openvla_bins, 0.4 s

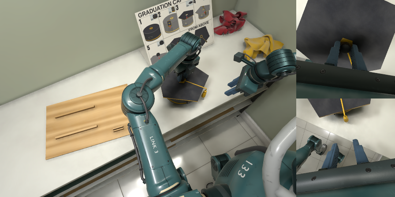R 328 -39 666, -24 30 92, 47 -80 38, 34. L 159 -99 772, 5 47 88, 85 -49 21, 26. Base. Camera 754, -7 -47 -88

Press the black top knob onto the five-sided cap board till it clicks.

128 128 128 128 128 128 78 128 128 128 128 128 128 107 128 128 128
